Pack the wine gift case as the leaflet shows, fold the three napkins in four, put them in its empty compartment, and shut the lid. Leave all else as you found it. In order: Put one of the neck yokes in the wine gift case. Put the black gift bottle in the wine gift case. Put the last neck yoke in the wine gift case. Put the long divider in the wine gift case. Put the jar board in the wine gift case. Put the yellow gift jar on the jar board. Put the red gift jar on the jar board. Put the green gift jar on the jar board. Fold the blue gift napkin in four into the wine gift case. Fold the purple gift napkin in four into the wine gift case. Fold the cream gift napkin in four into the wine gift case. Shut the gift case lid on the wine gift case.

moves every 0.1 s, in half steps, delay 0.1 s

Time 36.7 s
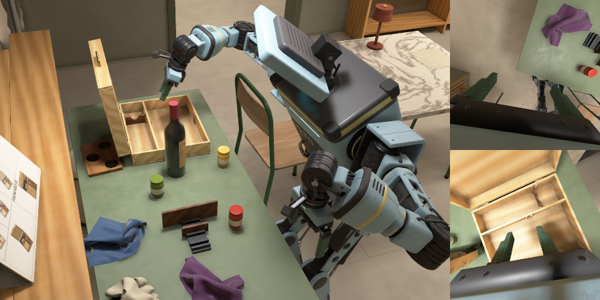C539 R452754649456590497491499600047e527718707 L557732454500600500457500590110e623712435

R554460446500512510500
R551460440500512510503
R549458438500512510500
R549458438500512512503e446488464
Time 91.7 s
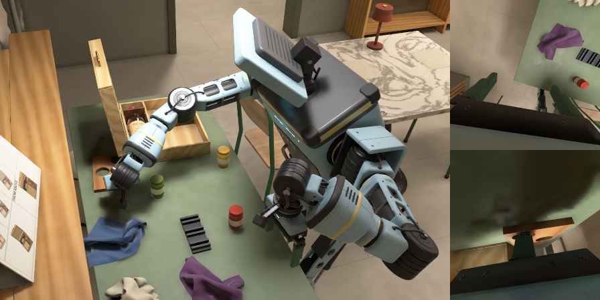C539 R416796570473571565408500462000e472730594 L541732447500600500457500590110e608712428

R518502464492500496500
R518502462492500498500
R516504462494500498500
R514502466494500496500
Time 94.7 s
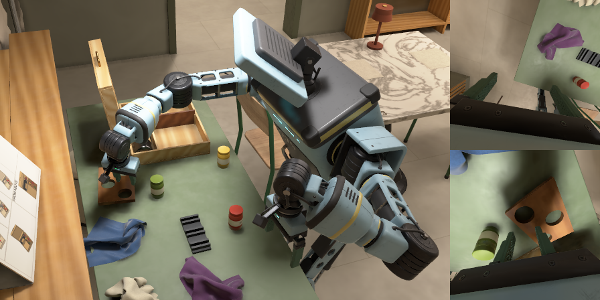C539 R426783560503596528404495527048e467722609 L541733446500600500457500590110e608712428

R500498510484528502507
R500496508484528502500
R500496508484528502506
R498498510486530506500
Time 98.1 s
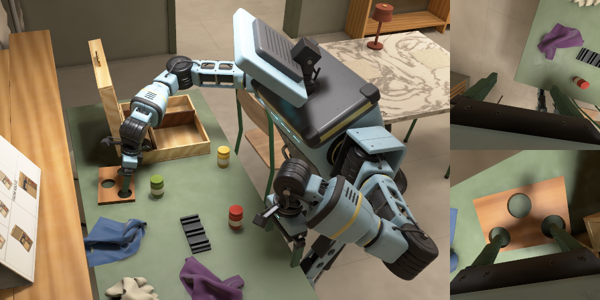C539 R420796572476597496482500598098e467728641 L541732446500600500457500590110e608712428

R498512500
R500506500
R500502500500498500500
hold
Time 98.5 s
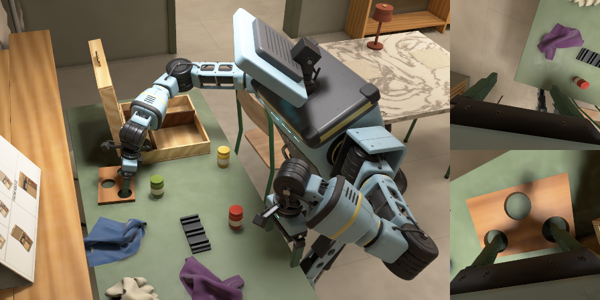C539 R420799572476597496482500598098e468728641 L541732446500600500457500590110e608712428

R500500500500500500460
R500500500500500500460
R500500500500500500460
R500500500500500500460
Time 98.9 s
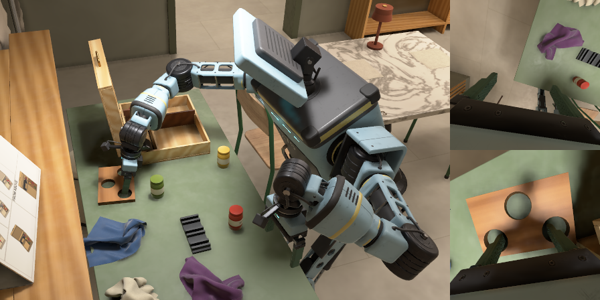C539 R420799572476597496481500598073e468728641 L541732446500600500457500590110e608712428

R500500500500500500460
R500500500500500500490
R500500500500500500490
R500500500500500500490
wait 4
R500492496
R500484490
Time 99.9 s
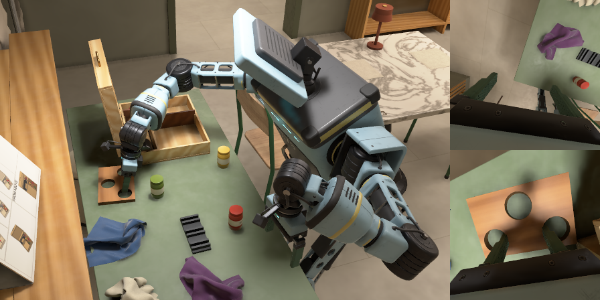C539 R420798572477597496481500598066e467728641 L541732447500600500457500590110e608712428

R504478480
R508478472
R510476470
R510472474
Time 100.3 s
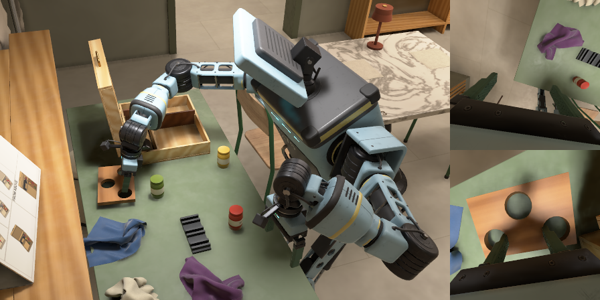C539 R422794567476597496481500598066e467727638 L541732446500600500457500590110e608712428

R510466484
R508462494
R506458498e500474506
R506456502
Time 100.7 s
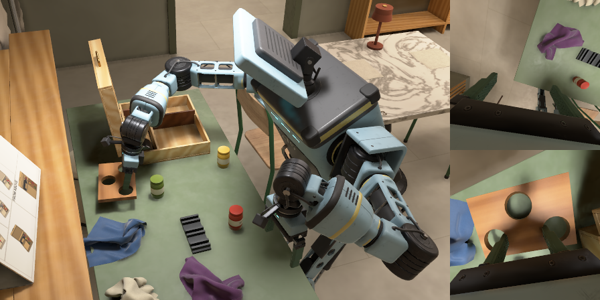C539 R423786564476597495481500598066e466723637 L541733447500600500457500590110e608712428

R506456502
R506456500
R504462500
R504468500
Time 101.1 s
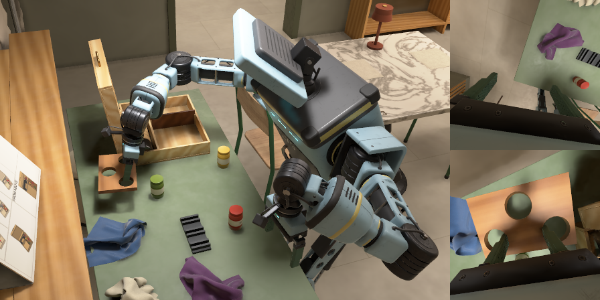C539 R425776565476597496481500598066e467719638 L541732446500600500457500590110e608712428

R502476498
R502484500
R502492500
R500496500
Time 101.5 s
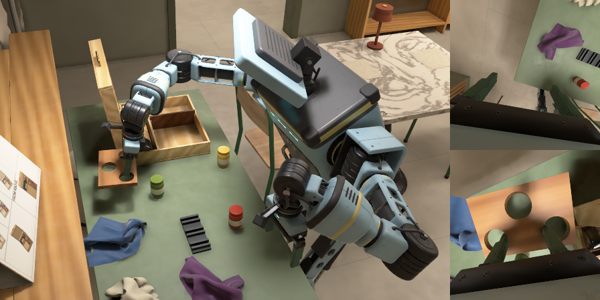C539 R425773564476597496481500598066e467717638 L541732446500600500457500590110e608712428

hold
hold
R520494498500498500500
R542490496500496500500
R562484501500494500500e504486518
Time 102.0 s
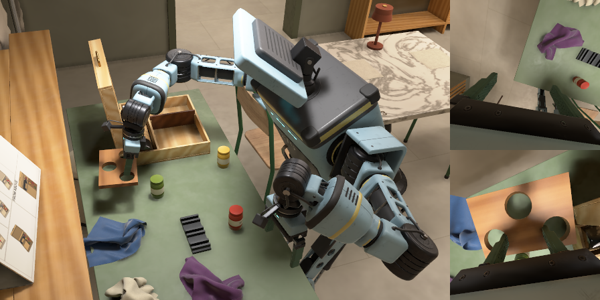C539 R428772564477597495480500598066e467717640 L541733446500600500457500590110e608712428

R578482507500496500500e506482524
R582482517500504500500
R578486527500510500500
R576488537500514498500
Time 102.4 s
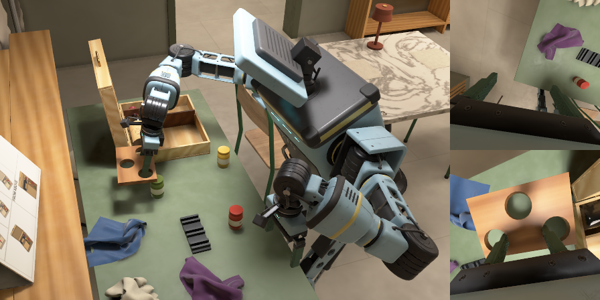C539 R445768566476597495481500598066e468714646 L541732446500600500457500590110e608712428

R572490543500516498500
R558490551502520500500e514490542
R540492556502524500500
R521496560500528498500
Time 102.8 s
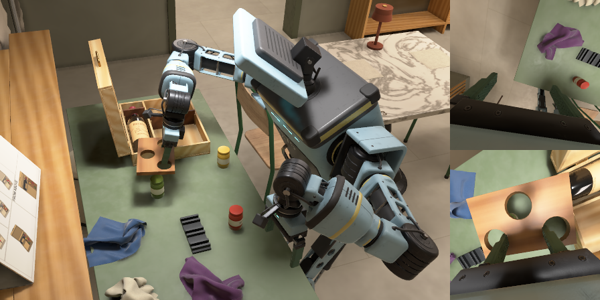C539 R458766576475597498494500600066e472713655 L541732447500600500457500590110e608712428

R509500564500532498500
R501500566502532500500
R499500568502532500500
R497498568500534500500
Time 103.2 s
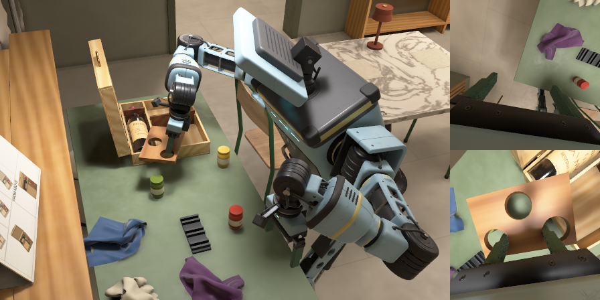C539 R461766590476597504518500598066e477714666 L541733447500600500457500590110e608712428

R497498568500534500500
R497500568500532500500
R499500568502532500500
R499500568502532500500
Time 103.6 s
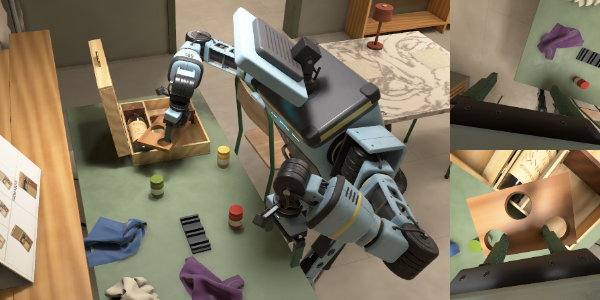C539 R460766605478597510542501591066e484716678 L541732447500600500457500590110e608712428

R499500568500532500500
R499500568500532500500
R497498568502534500500
R497498568502534500500
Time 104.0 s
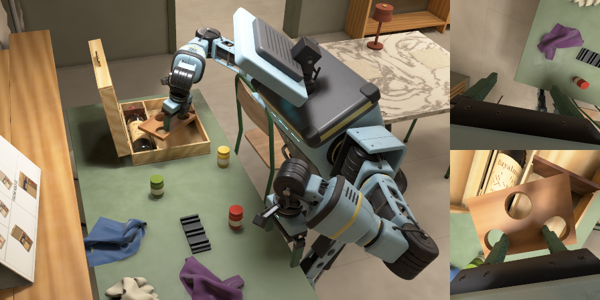C539 R460766621481597515563500577066e494717687 L541732447500600500457500590110e608712428

R497502568500532500500
R493504572500530500500
R489506578502528500500
R485510584502526500500
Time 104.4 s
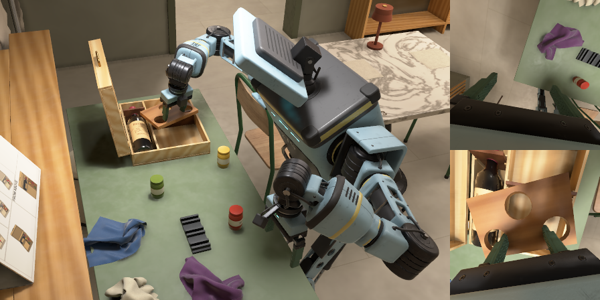C539 R459767636486597519580500560066e504719695 L541732447500600500457500590110e608712428

R481514588500526500500
R479514588500524500500e548510526
R479514586502524502500e542514520 Le496506498
R481516582502524502500e536510518
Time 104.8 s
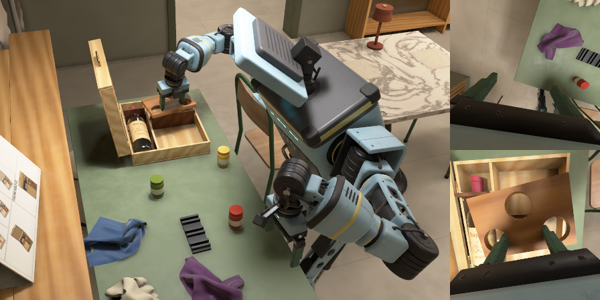C539 R456770656490597521590500543066e514721701 L541733446500600500457500590110e608713428

R485520572500522500500e528506512 Le500498498
R490534552500514500500
R492544534
R496542516502502500500
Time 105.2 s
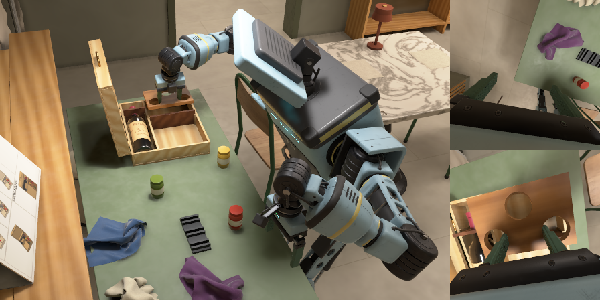C539 R453776669493597522595500531066e519722703 L541732447500600500457500590110e608712428

R498532504
R500516498
hold
R500500498
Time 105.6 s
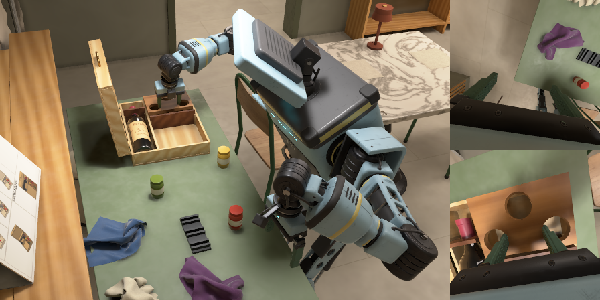C539 R453782671493597523595500530066e519722703 L541732446500600500457500590110e608712428

hold
R500500500
hold
R502500500
R504502498
R504506498
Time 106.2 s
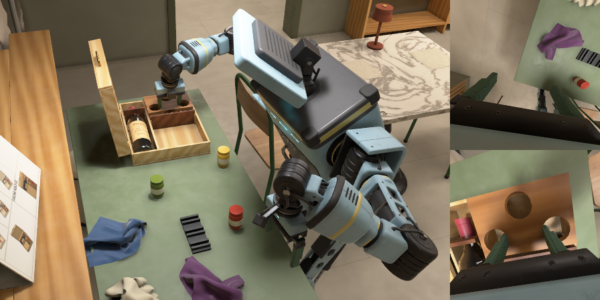C539 R453783671493597523595500530066e519722703 L541732447500600500457500590110e608712428

R502508500
R500508500
R500508500
R500508500
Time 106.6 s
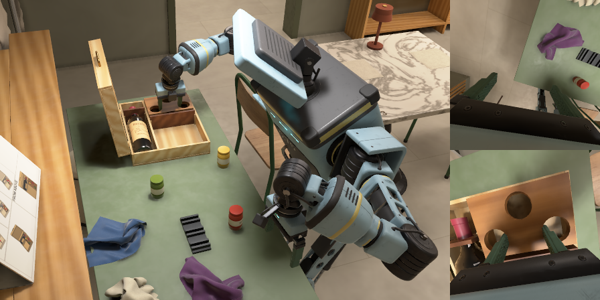C539 R453785671493597523595500530066e519722703 L541732447500600500457500590110e608712428

R500510500
R500508500
hold
hold
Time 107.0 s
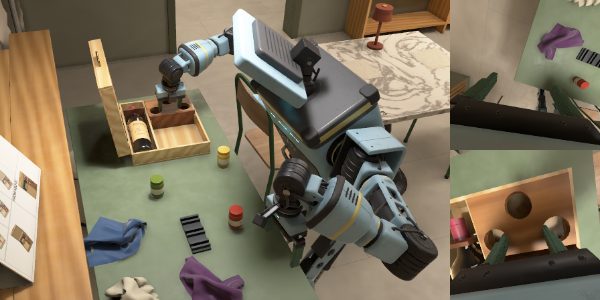C539 R453786671493597523595500530066e519722703 L541732447500600500457500590110e608712428

hold
R500504500
R500510500
R500516500
R500520498
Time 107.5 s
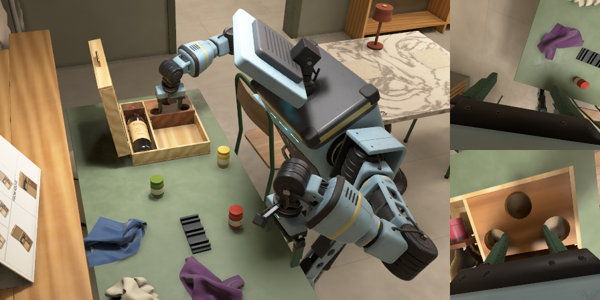C539 R453788671493597523595500530066e518722703 L541732447500600500457500590110e608712428

R500522498
R500522500
R500524502
R500522500
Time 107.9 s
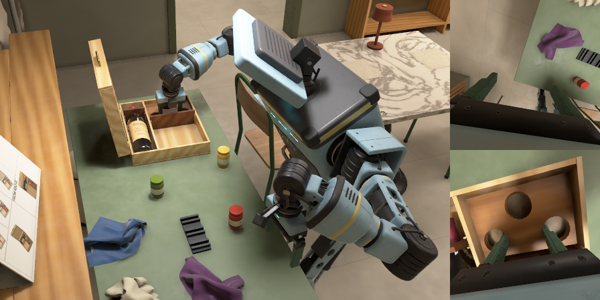C539 R453794671493597523595500530066e517722702 L541732446500600500457500590110e608712428

R500518500
R500516500
R500514500
R500510500
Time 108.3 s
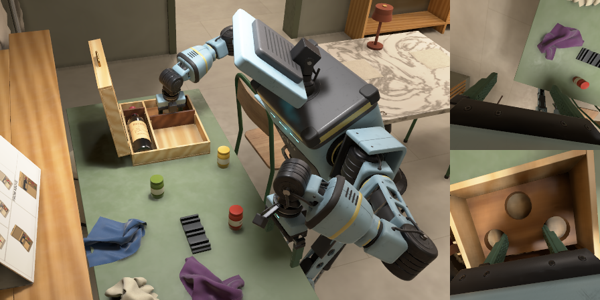C539 R453797671492597523595501530066e517722702 L541732446500600500457500590110e608712428

hold
hold
R500504500500502498522
R500502500
R500500500
